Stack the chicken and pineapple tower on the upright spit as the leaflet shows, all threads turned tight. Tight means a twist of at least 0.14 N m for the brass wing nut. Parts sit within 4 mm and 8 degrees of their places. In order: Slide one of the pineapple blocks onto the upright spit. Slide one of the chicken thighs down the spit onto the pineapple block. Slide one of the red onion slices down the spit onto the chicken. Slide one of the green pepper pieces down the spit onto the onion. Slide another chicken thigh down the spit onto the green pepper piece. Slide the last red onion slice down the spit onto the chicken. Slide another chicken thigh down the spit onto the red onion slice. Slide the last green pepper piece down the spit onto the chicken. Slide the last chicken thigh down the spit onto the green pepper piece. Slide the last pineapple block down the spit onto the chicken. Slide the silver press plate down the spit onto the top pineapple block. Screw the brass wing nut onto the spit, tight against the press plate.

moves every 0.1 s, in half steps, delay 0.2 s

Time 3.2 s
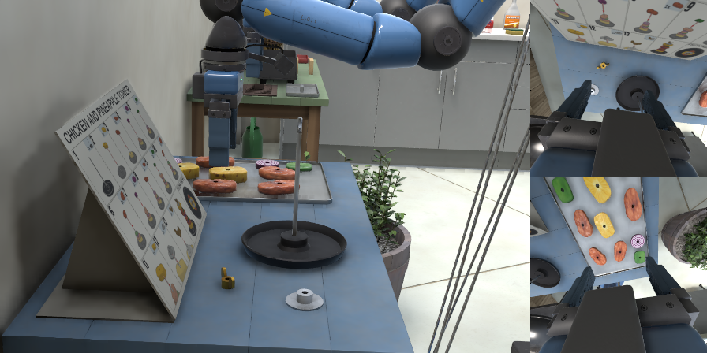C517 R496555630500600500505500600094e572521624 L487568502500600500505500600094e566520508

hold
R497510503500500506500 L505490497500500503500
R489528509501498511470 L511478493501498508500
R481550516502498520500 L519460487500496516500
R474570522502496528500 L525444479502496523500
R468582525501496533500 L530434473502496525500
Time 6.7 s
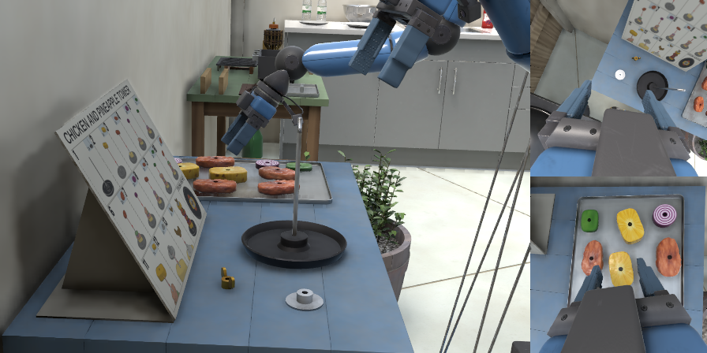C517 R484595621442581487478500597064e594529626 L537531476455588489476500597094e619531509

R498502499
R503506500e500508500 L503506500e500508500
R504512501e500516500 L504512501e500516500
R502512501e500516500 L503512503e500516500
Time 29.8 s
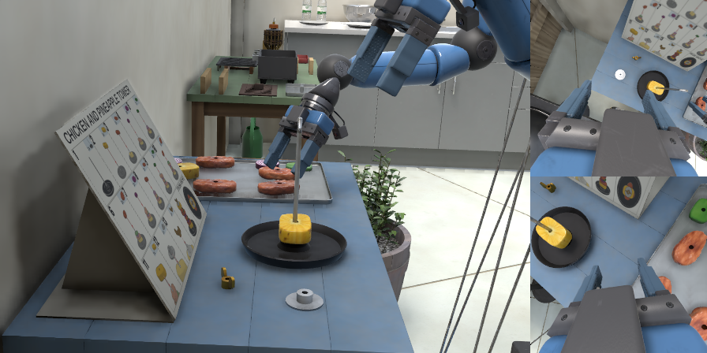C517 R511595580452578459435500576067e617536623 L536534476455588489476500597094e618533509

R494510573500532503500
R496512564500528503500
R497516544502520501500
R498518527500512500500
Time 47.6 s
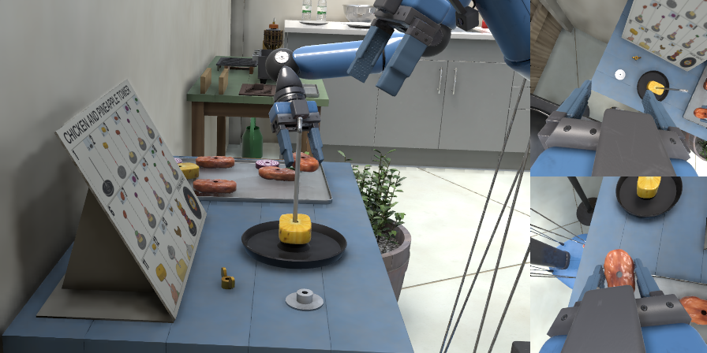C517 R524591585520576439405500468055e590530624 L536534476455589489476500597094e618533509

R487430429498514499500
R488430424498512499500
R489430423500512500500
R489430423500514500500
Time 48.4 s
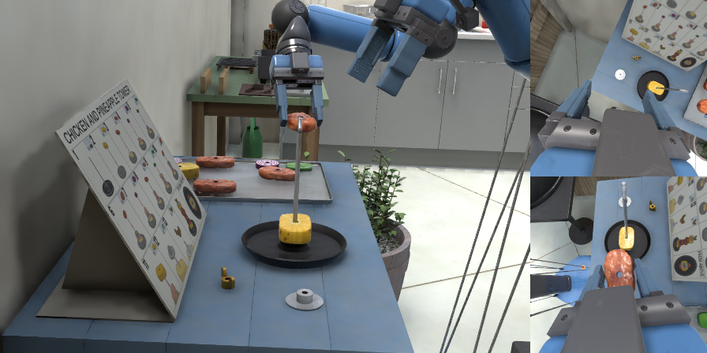C517 R519563554509576436401500486055e589529614 L536534476455589489476500597094e618533509

R493444415500514500500
R492452413500514500500
R494476420500512500500
R497502432499510502500
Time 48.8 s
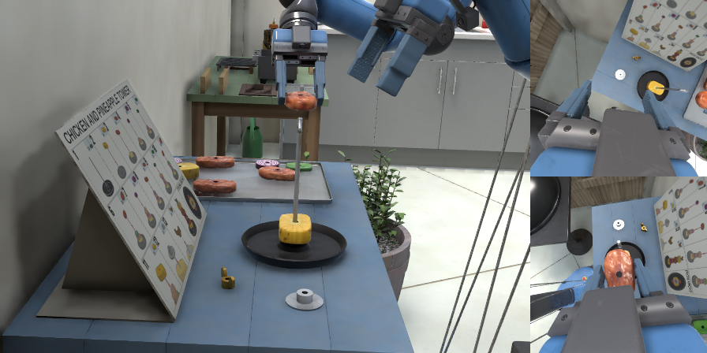C517 R517550535502577436400500497055e585525605 L536534476455589489476500597094e618533509

R498520459499506502500
R499526486500504500500
R498518499
hold
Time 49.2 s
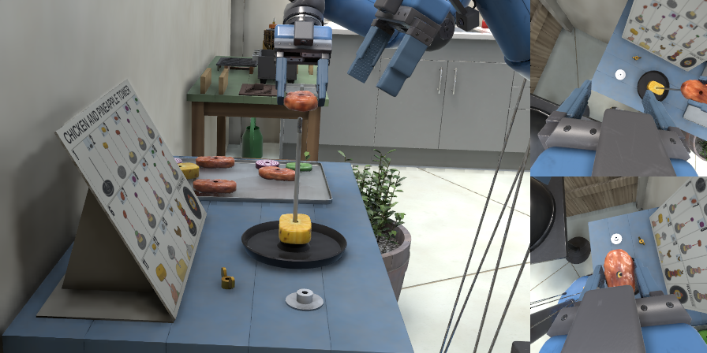C517 R517551523498577436400500503055e584524601 L537534475455589489476500597094e618533509

hold
hold
hold
hold
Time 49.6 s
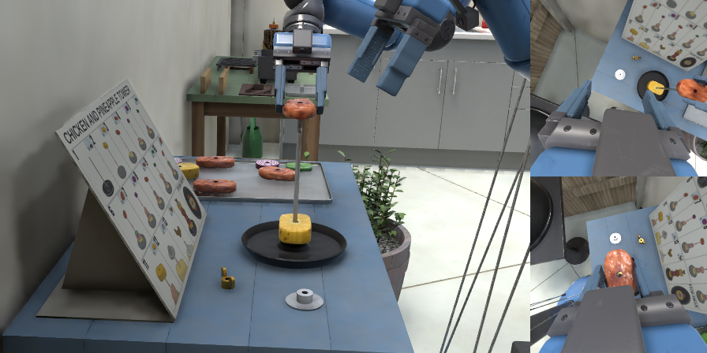C517 R516553523498577436400500504055e584524601 L536534476455588489476500597094e618533509

hold
R502500501
R503502503
R504506501
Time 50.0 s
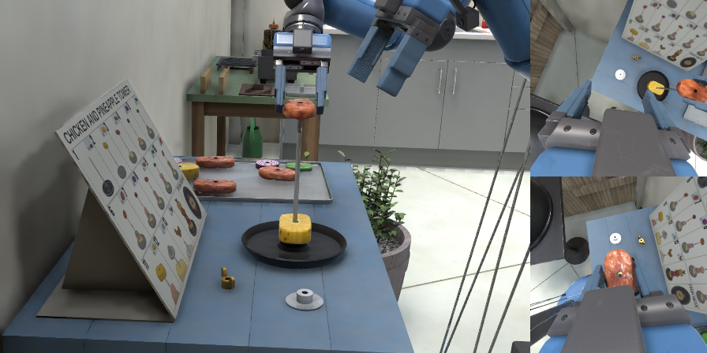C517 R517553523498577436400500504055e585524601 L536534476455589489476500597094e618533509

R503508500
R501508498
R500506500
R502506501
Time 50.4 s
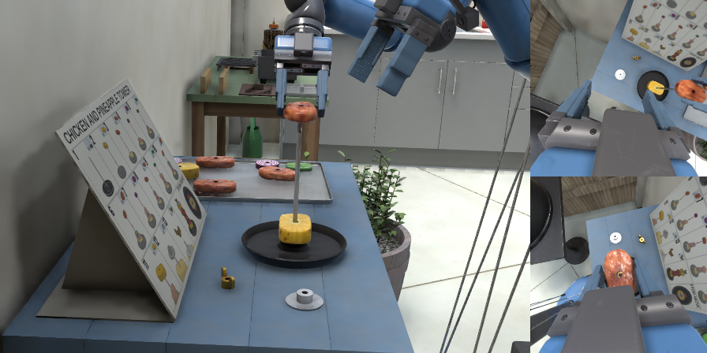C517 R517554523498577436400500504055e585524602 L536534476455588489476500597094e618533509

R502506501
R500508500
R500510500
R500510500
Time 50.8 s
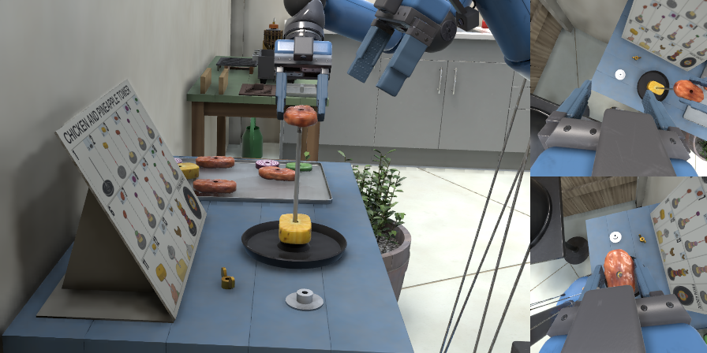C517 R517556523498577436400500504055e585524602 L536534476455588489476500597094e618533509

R502510501
R502510501
R500510500
R500508500
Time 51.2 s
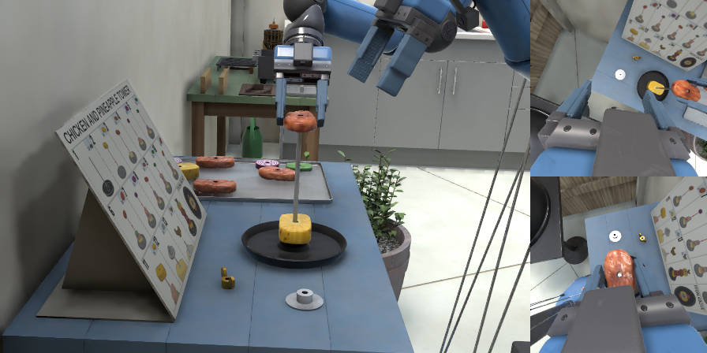C517 R517559523498577436400500503055e586525602 L536534476455589489476500597094e618533509

R500508500
R502508501
R502506501
hold
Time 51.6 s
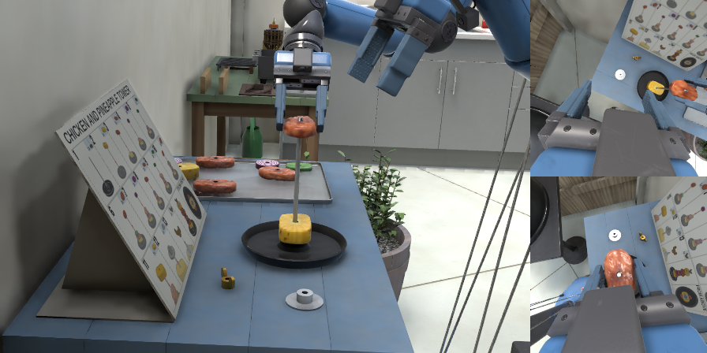C517 R517561523498577436400500504055e586525602 L536534476455589489476500597094e618533509

hold
hold
R500518500
R500542500
R500566500
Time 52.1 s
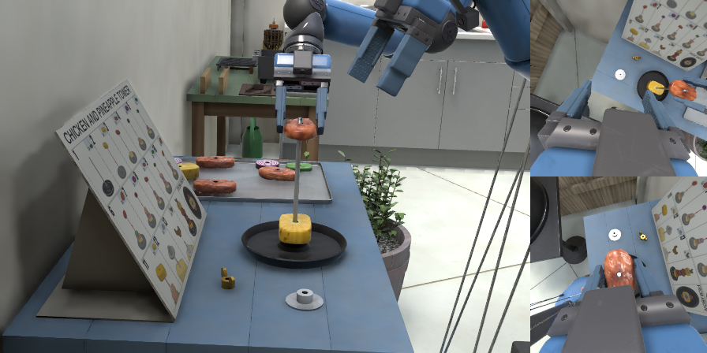C517 R517562523498577436400500504055e586525602 L536534476455588489476500597094e618533509

R500580500
R500590500
R500594500
R502588501
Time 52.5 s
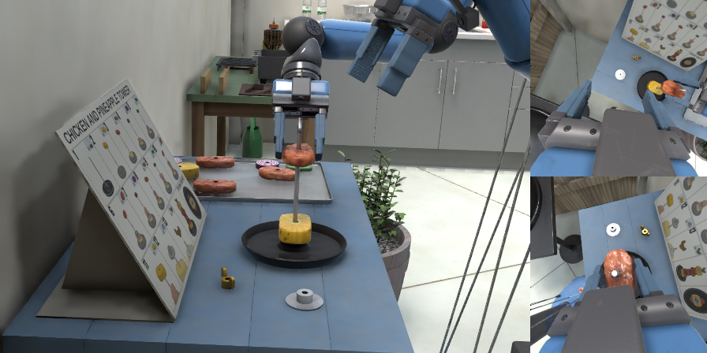C517 R517577523498577436400500503055e586525602 L536534476455588489476500597094e618533509

R502578501
R500560503
R500540503
R500518500
